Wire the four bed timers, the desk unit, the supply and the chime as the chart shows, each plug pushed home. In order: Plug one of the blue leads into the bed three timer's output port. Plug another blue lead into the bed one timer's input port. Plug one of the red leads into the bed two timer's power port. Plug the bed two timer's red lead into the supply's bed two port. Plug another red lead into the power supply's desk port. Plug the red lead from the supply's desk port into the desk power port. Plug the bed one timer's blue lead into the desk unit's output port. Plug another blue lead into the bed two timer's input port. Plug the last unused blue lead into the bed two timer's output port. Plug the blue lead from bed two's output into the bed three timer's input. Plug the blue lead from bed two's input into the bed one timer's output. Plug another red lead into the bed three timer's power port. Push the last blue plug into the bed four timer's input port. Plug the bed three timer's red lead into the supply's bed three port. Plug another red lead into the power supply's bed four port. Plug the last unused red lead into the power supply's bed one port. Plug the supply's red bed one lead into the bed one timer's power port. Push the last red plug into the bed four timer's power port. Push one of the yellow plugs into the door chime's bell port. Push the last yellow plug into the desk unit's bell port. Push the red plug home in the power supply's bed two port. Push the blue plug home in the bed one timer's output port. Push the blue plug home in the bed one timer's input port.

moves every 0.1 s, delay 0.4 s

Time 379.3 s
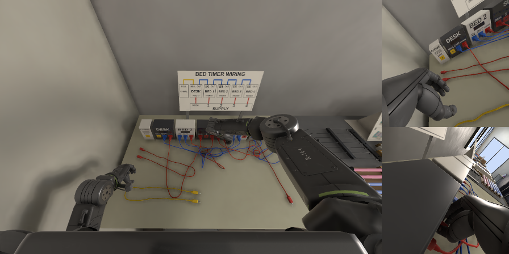C550 R550663364499599514600500507008t514530604i519551606m504551605r489546602l477547592e565575308 L432644301514599502516500401028t513481604i517440605m503441605r489440602l477438591e425616204 E500550

R501500507t505536478i497478490
R500499508t505537478m500487494
R501499508
R501499507
hold
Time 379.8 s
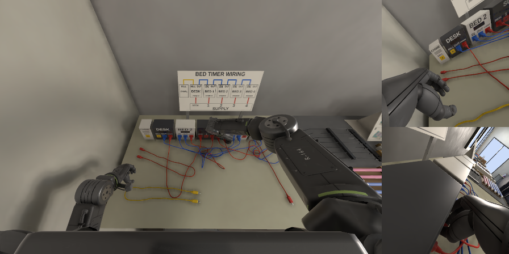C550 R550663364499599514600500507007t513530604i518551605m504551606r489546602l477546592e564576308 L432644301514599502516500401028t513481604i517440605m503441605r489440602l477438591e425616204 E500550

hold
hold
hold
R502500500t507534481i502479491m501489495r501498499
R502500498t504518492i502489495m501497497r500504500l499506500
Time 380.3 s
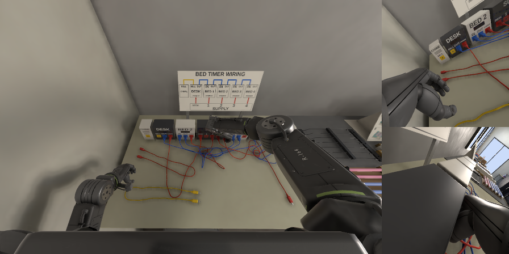C550 R550663367499599513600500507007t511530604i515551605m502550606r489546601l477546592e562576309 L433644302514599502516500401028t513481604i517440605m503441605r489440602l477438591e425617205 E500550

Rt502497499i502502499m501505499r500508501l500510500
Rt502490501i502507500m500508500r500512501l500510500
Rt502489501i501508500m501508500r500510501l500507500
R501498498t501490501i502507501l500506500
R500494497t500496500i501502500m501502500e501494502
R500490497t500499500e503491503
R500486496i500499500m500499500
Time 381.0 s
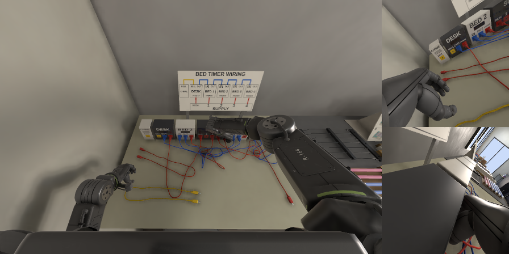C550 R551663366499599514600500507014t512527603i516553605m503554605r490553602l477554592e563576308 L433644301514599502516500401028t513481604i517440605m503441605r489440602l477438591e425616204 E500550

R500482493500499500500t500501500
R500477483500496500500e519473503
R501474470500492500500e525465503
R501479453500488500500e532465499
R501487439499485500500e535473494
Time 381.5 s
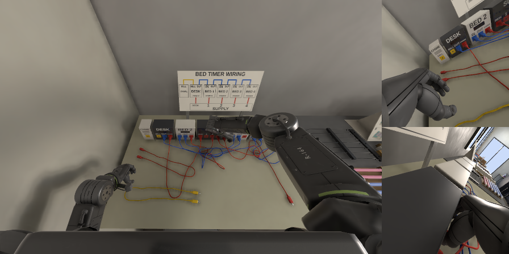C550 R550661365499599514600500507027t513519604i518559605m504559605r490559602l477560592e564574309 L432644301514599502516500401028t513481604i517440605m503441605r489440602l477438591e425616204 E500550

R501494432499483500500e534481491
R501497434499483500500e528487491
R500499446499486501500e520490493
R500499460499490501500e511493496
R500500476
